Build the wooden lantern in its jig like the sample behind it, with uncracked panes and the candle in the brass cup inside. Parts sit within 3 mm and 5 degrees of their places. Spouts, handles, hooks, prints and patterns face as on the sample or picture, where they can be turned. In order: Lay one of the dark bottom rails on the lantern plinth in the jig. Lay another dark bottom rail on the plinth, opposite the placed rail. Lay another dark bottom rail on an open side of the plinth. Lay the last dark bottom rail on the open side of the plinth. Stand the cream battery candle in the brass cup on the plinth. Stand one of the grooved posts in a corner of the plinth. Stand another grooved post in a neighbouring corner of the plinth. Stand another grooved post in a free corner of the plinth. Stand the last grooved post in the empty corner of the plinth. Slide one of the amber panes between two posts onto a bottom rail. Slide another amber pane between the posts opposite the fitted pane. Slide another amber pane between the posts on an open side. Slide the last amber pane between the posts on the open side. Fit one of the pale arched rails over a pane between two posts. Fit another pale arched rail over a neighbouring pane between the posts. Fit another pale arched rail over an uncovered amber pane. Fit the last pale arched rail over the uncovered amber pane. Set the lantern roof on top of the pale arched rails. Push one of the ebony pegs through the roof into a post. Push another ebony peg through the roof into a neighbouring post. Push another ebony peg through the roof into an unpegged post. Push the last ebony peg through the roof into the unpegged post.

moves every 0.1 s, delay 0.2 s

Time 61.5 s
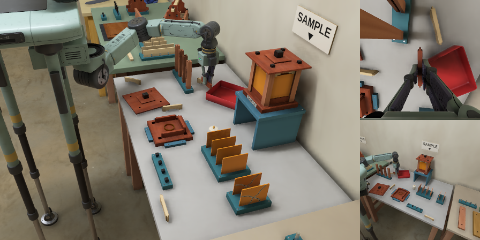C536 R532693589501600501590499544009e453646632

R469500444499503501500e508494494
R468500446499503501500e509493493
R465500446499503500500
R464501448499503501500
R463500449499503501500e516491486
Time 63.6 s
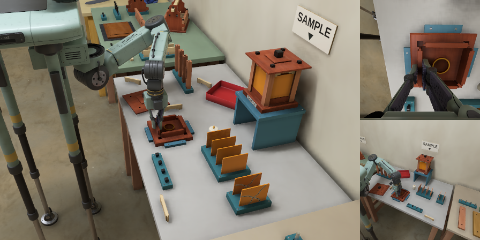C536 R479701519500600500595500531009e477636609

R500505499
R500504500
R500502500
hold
hold
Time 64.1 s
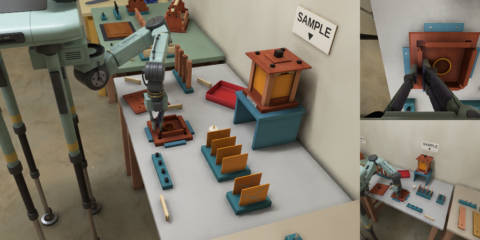C536 R480703518500600500595500530009e477637609

R500500500500500500512
hold
hold
hold
hold
hold
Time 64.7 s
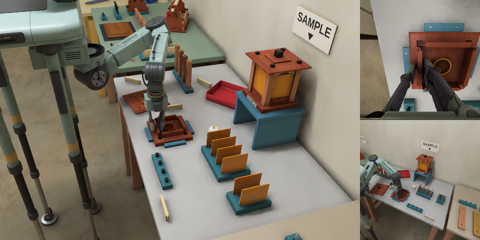C536 R480703518500600500595500530021e477637609

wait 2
R502492500
R506483500500500500533
R517472499e497489498
R531467497e499488494
R545473496e505494490
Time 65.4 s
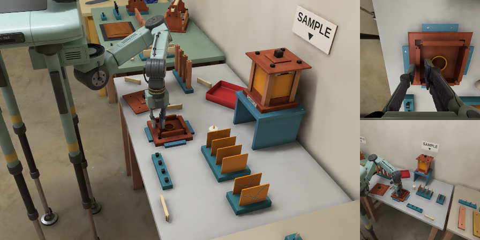C536 R483696518500600500595500530025e476634609

R556485495e511501486
R562495495e515505483
R563501495e516507480
R564504495e517508478
R562506496e517509477
